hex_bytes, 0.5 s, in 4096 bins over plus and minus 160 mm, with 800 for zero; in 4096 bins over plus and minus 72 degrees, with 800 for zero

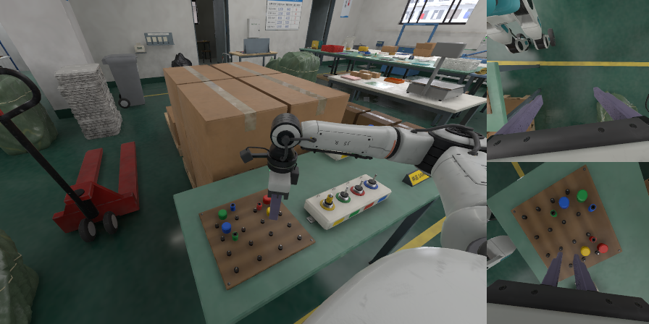R 90 442 362, 0 100 0, 18 0 98, 28. L -479 247 0, 0 100 0, -82 0 -58, 128. Base. Camera 528, 0 59 81, 100 0 0

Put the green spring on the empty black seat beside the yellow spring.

C8959294E800800800C88800800800800800800000800800800
